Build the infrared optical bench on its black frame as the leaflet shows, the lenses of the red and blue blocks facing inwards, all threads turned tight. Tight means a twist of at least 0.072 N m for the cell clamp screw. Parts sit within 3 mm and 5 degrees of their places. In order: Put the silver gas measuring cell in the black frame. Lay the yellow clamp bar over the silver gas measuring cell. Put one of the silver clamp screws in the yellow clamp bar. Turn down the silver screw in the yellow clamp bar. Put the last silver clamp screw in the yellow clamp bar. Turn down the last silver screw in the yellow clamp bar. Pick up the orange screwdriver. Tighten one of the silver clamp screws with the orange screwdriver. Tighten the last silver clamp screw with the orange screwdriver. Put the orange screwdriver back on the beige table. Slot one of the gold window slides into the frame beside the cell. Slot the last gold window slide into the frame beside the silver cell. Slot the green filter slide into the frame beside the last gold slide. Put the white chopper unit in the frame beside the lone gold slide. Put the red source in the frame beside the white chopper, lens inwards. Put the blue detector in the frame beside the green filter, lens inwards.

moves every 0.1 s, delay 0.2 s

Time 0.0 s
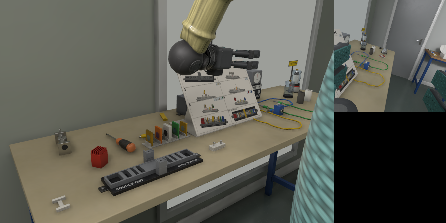C518 R556524455575507565566501425112e564417381

hold
R500497500
R500491500e500492500
R500484499e499483501
R500478499e500478500
R500474500e503477497
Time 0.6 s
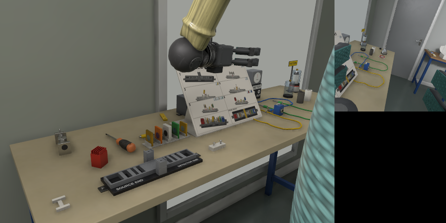C518 R556521455575507565566501425112e564416380

R500475500e503478498
R500479500e501479500
R500482500e499481501
R499481500e499481501
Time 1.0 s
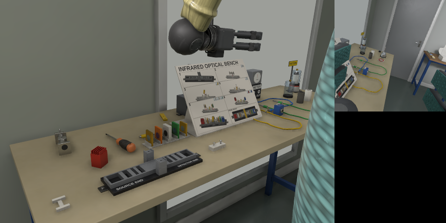C518 R556510455575507565566501425112e565406380

R500480499e499480500
R500480499e499480500
R500485500e497483503
R500493500e496490503
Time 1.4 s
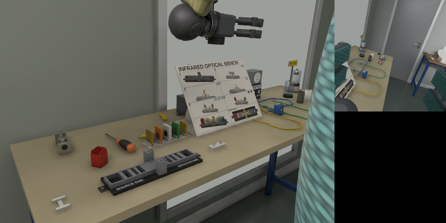C518 R556502455575507565566501425112e565397380

hold
hold
hold
hold
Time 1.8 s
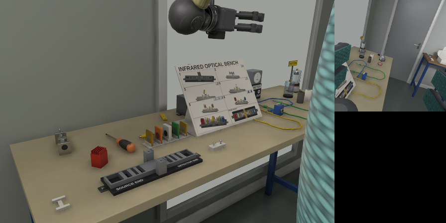C518 R556499455575507565566501425112e564392381

hold
B500500506
B500500517
B500500531
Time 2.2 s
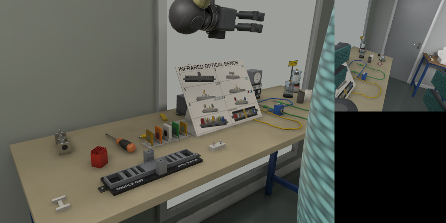C518 R556499455575507566566501425112e564392380

R497499499 B500500544
B500500556
B500500563
R499500499 B500500570
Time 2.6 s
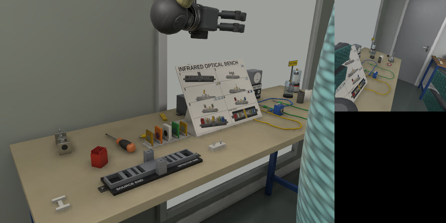C518 R539499451568507573573501432112e556392378

B500500573
B500500572
B500500569
B500500564
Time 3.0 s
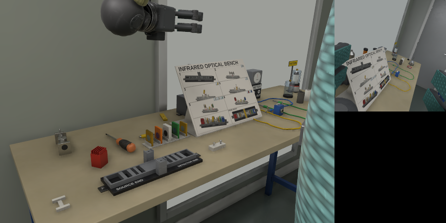C518 R506499438551507586586501449112e539393371

B500500555
B500500544
R501499501 B500500531
B500500518
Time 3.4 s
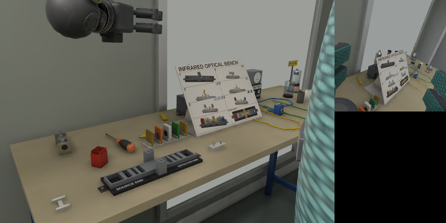C518 R481499421534507594594501466112e525393361

R502500502
R502500502
hold
hold
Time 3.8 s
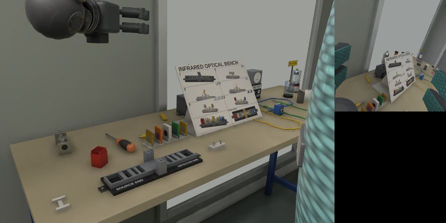C518 R475499417530507595595501470112e521393357

hold
R493493505496499500460
R484489511492497499460
R476502519487495498460
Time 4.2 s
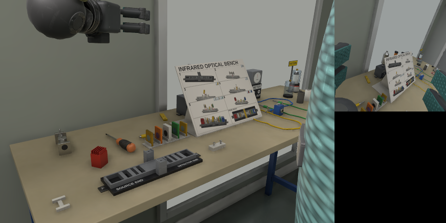C518 R475499417530508595595500470112e521392357

R468519524484493498460
R464528526483491498500
R463529525483490498500
R464528524483489499500
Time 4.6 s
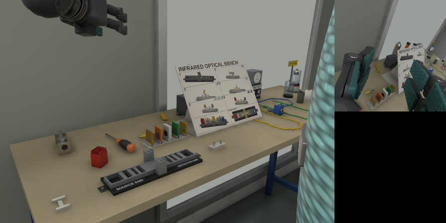C518 R463502426523526594597493479054e525392370

R465527524484488499500
R465528525484488499500
R463529525485487500500
R463529525485486501500
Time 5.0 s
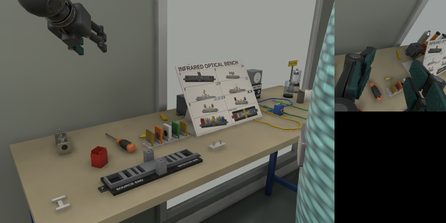C518 R447514436510548587599487497054e524398390

R464528524486485501500
R464527524487484502500
R464528524488484502500
R465532523489485503500
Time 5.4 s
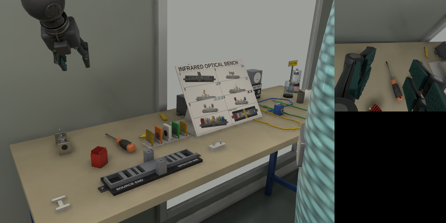C518 R431526447493566575597488519054e524407409

R467537521490485503500
R474544517492487503500
R481550513494490503500
R489553506497494502500
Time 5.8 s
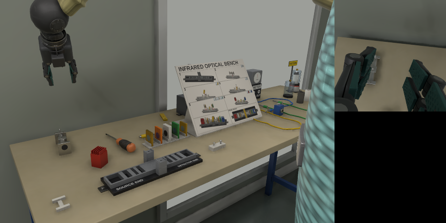C518 R416541457477577560591496541054e524420426

R495554501
R499555499500499501500
R500554498
R500546499
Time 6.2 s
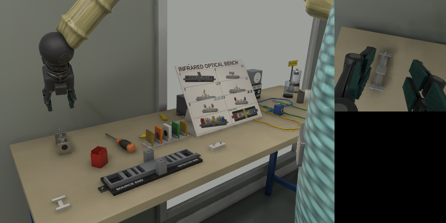C518 R412564459471578555588499547054e517434433

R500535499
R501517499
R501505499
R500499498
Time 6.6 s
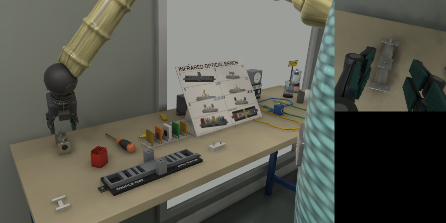C518 R412582459471578555588500547054e509447435

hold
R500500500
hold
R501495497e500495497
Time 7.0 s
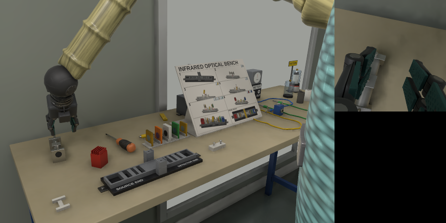C518 R412582459471578555588500547054e509448435

R500489491e501490494
R499490482499500500500e499490492
R498498473499500499500
R498507475
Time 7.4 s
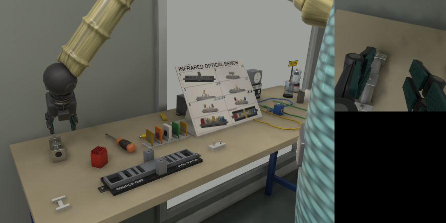C518 R412580457470578555588500547054e509445434

R499513485
R500512495
R500506499
hold
